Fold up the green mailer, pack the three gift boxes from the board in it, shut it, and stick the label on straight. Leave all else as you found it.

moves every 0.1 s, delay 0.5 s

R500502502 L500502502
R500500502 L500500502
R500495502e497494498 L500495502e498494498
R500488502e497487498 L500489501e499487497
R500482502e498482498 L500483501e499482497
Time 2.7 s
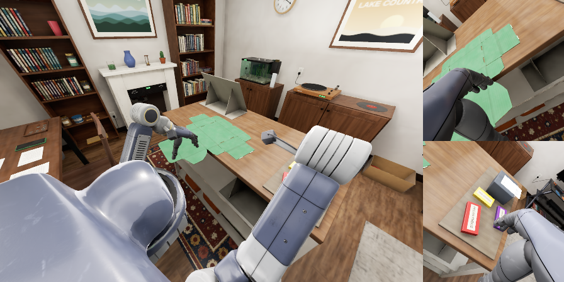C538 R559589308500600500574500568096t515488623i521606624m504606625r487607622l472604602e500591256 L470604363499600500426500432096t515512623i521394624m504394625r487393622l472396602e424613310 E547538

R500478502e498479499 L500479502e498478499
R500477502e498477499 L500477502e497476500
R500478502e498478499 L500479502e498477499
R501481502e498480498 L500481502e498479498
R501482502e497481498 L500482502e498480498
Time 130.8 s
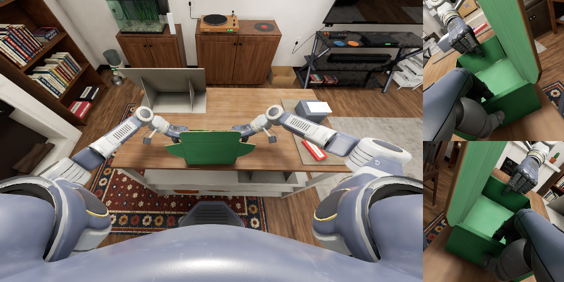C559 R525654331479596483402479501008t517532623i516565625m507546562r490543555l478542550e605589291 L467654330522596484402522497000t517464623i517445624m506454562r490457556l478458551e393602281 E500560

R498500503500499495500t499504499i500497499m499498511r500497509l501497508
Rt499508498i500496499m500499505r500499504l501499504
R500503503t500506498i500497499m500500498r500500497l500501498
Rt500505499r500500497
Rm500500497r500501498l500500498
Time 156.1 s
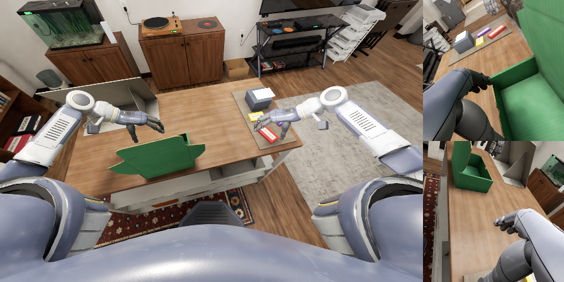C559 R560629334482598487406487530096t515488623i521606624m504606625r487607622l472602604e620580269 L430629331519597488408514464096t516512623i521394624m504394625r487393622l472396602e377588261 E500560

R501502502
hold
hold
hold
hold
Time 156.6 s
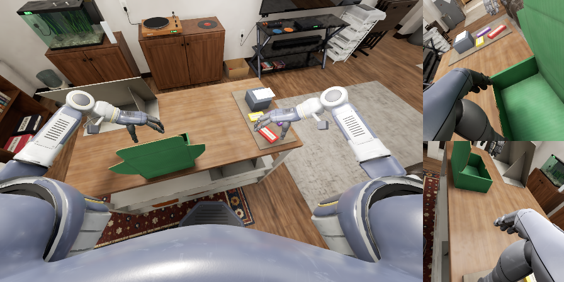C559 R560628334482598488406487531096t515488623i521606624m504606625r487607622l472602604e614594267 L430629331519597488408514464096t516512623i521394624m504394625r487393622l472396602e377588261 E500560

hold
R503504505499513500500t500506501i500498500m500497500r500497500l500497502 Lt499494501i500505501m500502500r500503500l500501501
R506505509499525499500t500515501i500489501m500488500r500489500l500490505 Lt499484501i500514501m500511500r500511500l500507504
R506505510499529499500t500515501i500488501m500487501r500488500l500490505 Lt500484501i500515501m500512500r500512500l500508504
R505506509498530499500t500510500i500490499m500487500r500489500l500496502 Lt500487500i500512500m500512500r500511500l500510504
R505506510498530499500i500497499m500495500r500495500l500497501e500506465 Lt500487500i500512500m500512500r500512500l500509503
R504506510498529500500i500496500m500496500r500495500e500504468 Lt500486500i500512500m500512500r500512500l500509502
R504506510498529500500 Lt500486500i500512500m500512500r500512500l500514501
R504505510498530500500r500497500 Li500511500m500512500r500512500l500514501
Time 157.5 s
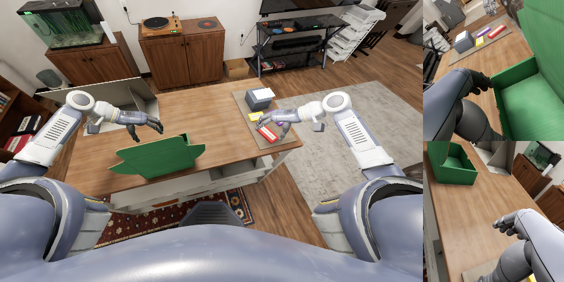C559 R561630336481598491416488552084t515498624i521597626m504598625r487599622l472595607e614595263 L430629331519597488408514464084t515501624i521405625m504401625r488401622l472400605e377588261 E500560

R504505510498530500500 Lt500498500i500505500m500511500r500511500l500506500
R504506510498529500500 Lt500499500i500504500m500505500r500505500l500505500
R505506510498530500500 Lm499500500r500503500
R505506510498530500500 Lt500493499i500506499m500500499
R505506511498530501500 Lt500499500i500501500m500502500
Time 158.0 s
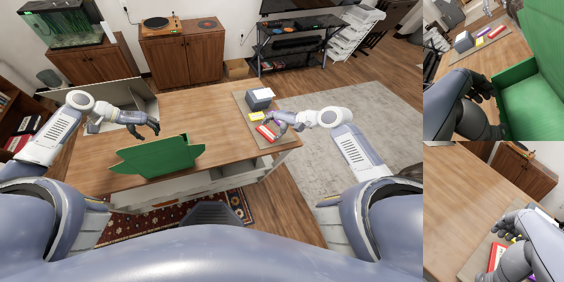C559 R564632341479598499457492590069t515505624i521589625m504589625r487590622l472590609e613599252 L430628331519597488408514464044t515481624i521423625m504420625r488419622l472419609e377588262 E500560

R504506511498530501500 Lt501494499i500503499m500504499
R505506510499530501500 Lt500502500i500497500m500501500
R505506510499529501500
R504506511498529501500e484511511
R504507511498529501500e486508513
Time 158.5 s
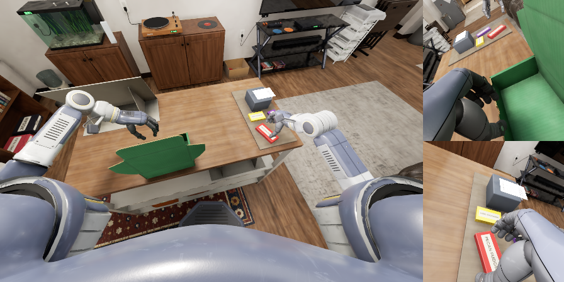C559 R566634346480598507512495599069t515505624i521589625m504589625r488589622l472590609e608606252 L430628331519597488408514464032t515476624i521431625m504427625r488428622l472426609e377588262 E500560

R505513512499524501500e487508508
R506520514500518501500e489509502
R508529516500510501500e492508495
R509533517e495506490
R505523512
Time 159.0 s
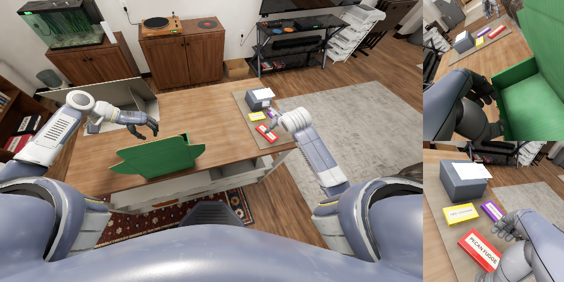C559 R568637351483597515563499577069t515505624i521589625m504589625r488589622l472590609e598615261 L430629331519597488408514464034t515477624i521429625m504429625r488428622l472426609e377588262 E500560

R502509505
hold
hold
R501512502
R502522502
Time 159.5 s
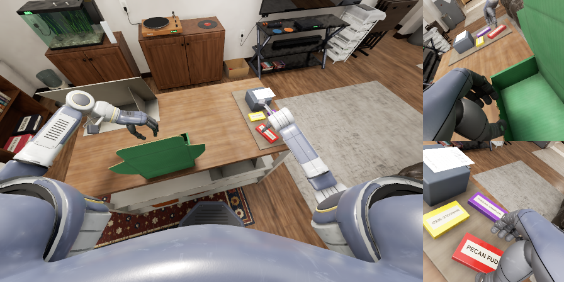C559 R572649358486597518579500561069t515505624i521589625m504589625r488589622l472590609e592618267 L430629331519597488408514464034t515477624i521429625m504429625r488428622l472426609e377588261 E500560

R501521502
R501516502
R501514502
R501514502e499504485
R500509502
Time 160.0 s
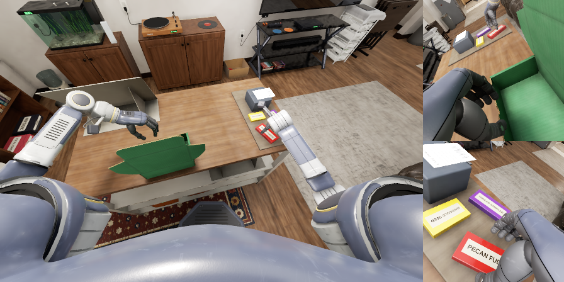C559 R572653358486597518579500561069t515505624i521589625m504589625r488589622l472590609e592618266 L430629331519597488408514464034t515477624i521429625m504429625r488428622l472426609e377588261 E500560

hold
hold
Rt500505500i500495500m500495500r500495500l500494500
hold
Rt500505500i500495500m500495500r500495500l500494500
